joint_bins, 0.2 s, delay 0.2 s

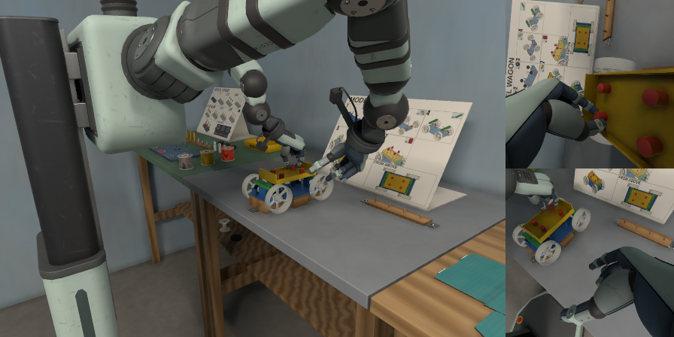R joints 146 69 13 120 29 -28 -33, 362 -233 156, -50 59 -63, 86 26 -44, 48, tips 12 -2 105, 13 81 105, 5 37 63, -9 34 56. L joints 110 0 53 109 58 35 -20, 488 16 98, 21 31 -93, -86 50 -3, 3, tips 13 -27 104, 13 -50 106, 5 -37 59, -9 -34 53. Torso joints 757. Base. Camera -120 -728 374, 51 81 -28, 84 -54 -4

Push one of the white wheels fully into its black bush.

128 128 128 128 128 128 128 151 128 128 128 128 128 128 128 128 128 128 128 128 129 128 128 128 128 127 128 0 128 128 128 128 128 128 128 128 128 128 127 127 128 128 128 128
